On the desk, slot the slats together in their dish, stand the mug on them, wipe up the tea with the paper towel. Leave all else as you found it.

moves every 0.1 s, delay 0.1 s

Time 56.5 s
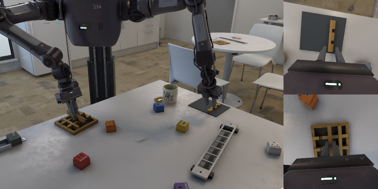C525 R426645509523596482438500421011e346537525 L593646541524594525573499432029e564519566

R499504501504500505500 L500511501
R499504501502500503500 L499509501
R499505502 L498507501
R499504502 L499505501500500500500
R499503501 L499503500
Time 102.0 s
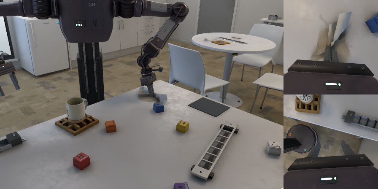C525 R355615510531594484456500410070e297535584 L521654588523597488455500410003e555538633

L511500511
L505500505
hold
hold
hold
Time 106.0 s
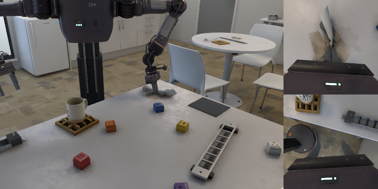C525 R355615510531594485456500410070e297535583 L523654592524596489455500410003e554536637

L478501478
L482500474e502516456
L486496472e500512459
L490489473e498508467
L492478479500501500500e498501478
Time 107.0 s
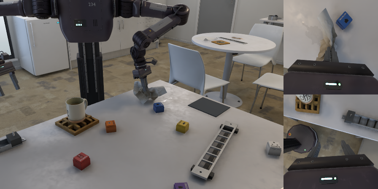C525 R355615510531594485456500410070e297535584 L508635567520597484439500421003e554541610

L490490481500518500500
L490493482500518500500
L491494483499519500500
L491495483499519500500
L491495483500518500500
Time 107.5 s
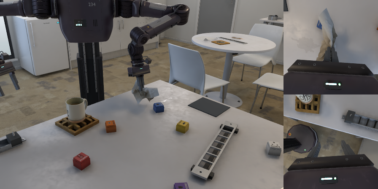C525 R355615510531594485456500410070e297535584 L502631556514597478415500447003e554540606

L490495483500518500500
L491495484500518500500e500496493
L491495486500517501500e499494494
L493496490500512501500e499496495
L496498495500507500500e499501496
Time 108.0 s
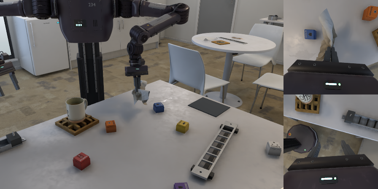C525 R355615510531594485456500410070e297535584 L497629548506597475403500475003e553538602

L499499498499504500500e498501499
Re500497498 Le500499500
L501499501500500500500
hold
hold
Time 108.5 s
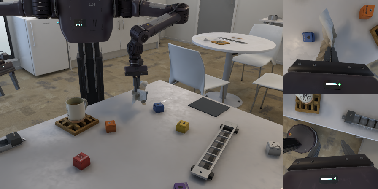C525 R355615510531594485456500410070e297535584 L497629547505597475402500479003e553538602

hold
hold
hold
hold
hold
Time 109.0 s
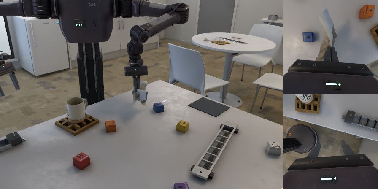C525 R355615510531594485456500410070e297535584 L497629547506597475402500479003e553538602

L500500501
hold
hold
hold
L501500500
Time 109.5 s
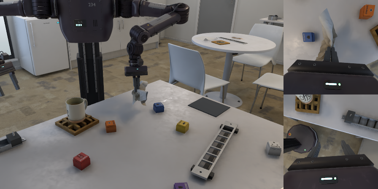C525 R355615510531594485456500410070e297535584 L497629547506597475402500479003e553538602

L502501495
L503503487
L506507474
L508511462499500500500
L510513454
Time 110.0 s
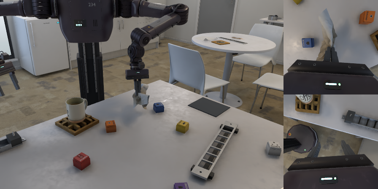C525 R355615510531594485456500410070e297535584 L500632535506597475402500478003e551539596

L511514451
L511518451
L510523455498500499500
L507527468
L504529481e487510483
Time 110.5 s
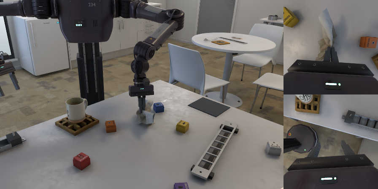C525 R355615510531594485456500410070e297535584 L505644510506596474402501478003e543545582

L502524492
L501516499499501500540
L501508502499501500540
L501502502500500500540
L501500501500500501540
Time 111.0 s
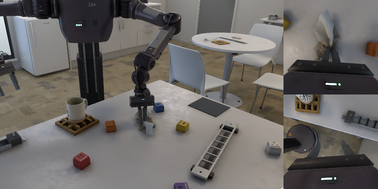C525 R355615510531594485456500410070e297535584 L506652508506596473402501479024e540548579

L500499501500500501536
hold
L500499501
hold
hold
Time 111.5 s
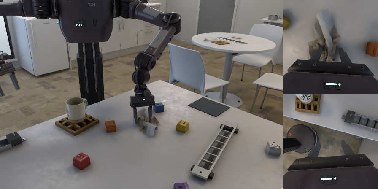C525 R355615510531594485456500410070e297535584 L505652508506596473402500479060e540548579

hold
hold
hold
L500494501
L500487501
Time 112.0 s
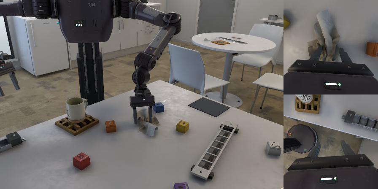C525 R355615510531594485456500410070e297535584 L505652508506596473402500479060e540548579

L501476501
L500466503
L499459511
L497457519
L495461528
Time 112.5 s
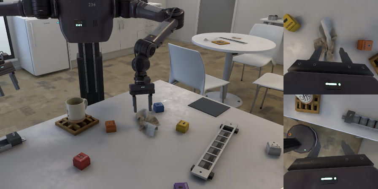C525 R355615510531594485456500410070e297535584 L505633512506596473402500479060e545540585

L493466535
L493472536
L494477532
L496484523
L498491514
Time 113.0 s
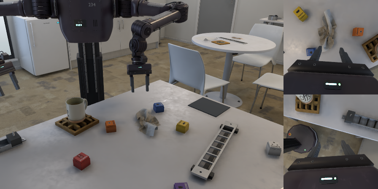C525 R355615510531594485456500410070e297535584 L501618529506596473402500479060e551535595

L499496507
hold
hold
hold
hold
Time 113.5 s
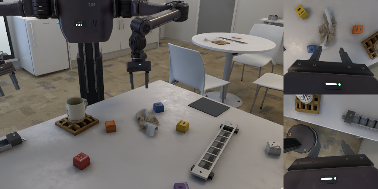C525 R355615510531594485456500410070e297535584 L501617530506596473402500479060e551535596

hold
hold
hold
hold
hold
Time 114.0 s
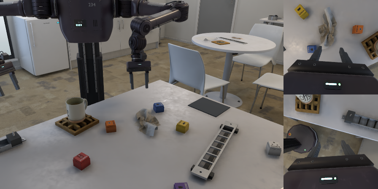C525 R355615510531594485456500410070e297535584 L501617530506596473402500479060e551535596

hold
hold
hold
hold
hold
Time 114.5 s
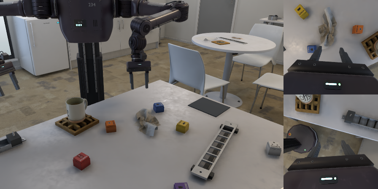C525 R355615510531594485456500410070e297535584 L501617530506596473402500479060e551535596

hold
hold
hold
hold
hold
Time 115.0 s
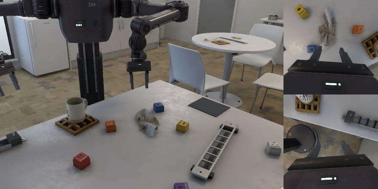C525 R355615510531594485456500410070e297535584 L501617530506596473402500479060e551535596

done
